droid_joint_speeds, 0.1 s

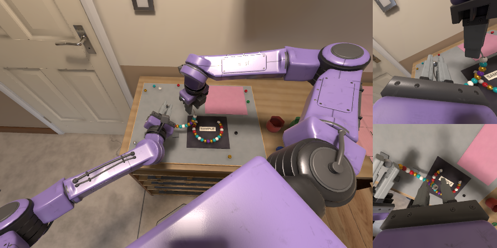R joints 100 70 71 122 54 93 18, 442 -278 962, 10 -4 -99, 12 -99 5, 30. L joints 58 12 84 97 -43 53 46, 494 -193 972, 72 -68 -14, -63 -56 -54, 13. Torso joints 802. Base. Head -32 58. Camera 108 -37 1504, 44 -28 -85, -54 -84 0

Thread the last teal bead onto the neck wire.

[-0.38, -0.36, 0.32, -0.53, -0.13, -0.32, -0.04, 0.68, -0.03, -0.01, -0.01, -0.05, -0.03, -0.03, 0.04, 1.00, 0.014, 0.000, 0.000, 0.00, 0.00, 0.00]
